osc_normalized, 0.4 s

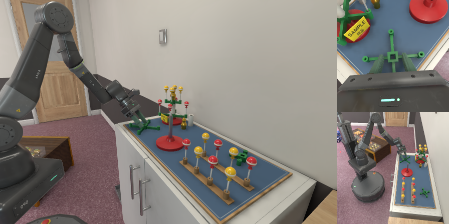R 462 358 36, 63 -7 -77, -11 -99 0, 48. Base. Camera 679 -455 378, -10 94 -32, 99 11 2

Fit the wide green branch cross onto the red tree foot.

[0.000, 0.000, 0.000, 0.000, 0.000, 0.000, 0.63, 0.000, 0.000, 0.000]
